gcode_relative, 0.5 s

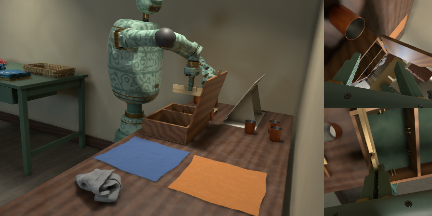R 397 -86 201, 0 -1 -100, -4 -100 1, 4. L 462 70 160, 26 -85 -45, 44 -31 85, 63. Base. Camera 846 -1551 516, -37 89 -28, 91 40 7

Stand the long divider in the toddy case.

T1 G91 G1 X-1.0 Y-14.6 Z-11.0 A0.0 B0.0 C0.0 S0.0
T2 G91 G1 X-9.8 Y31.5 Z-15.1 A12.0 B9.0 C11.6 S59.9
